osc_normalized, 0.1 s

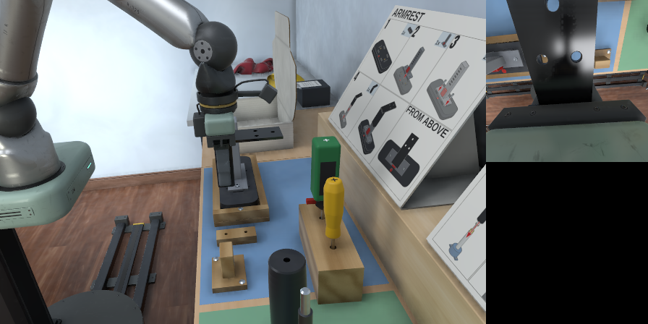R 523 -248 161, -2 0 -100, -1 -100 0, 49. Camera 534 -879 485, 4 90 -44, 99 -8 -7

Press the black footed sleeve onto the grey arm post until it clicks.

[0.015, 0.127, 0.067, 0.000, 0.000, 0.000, 0.30]
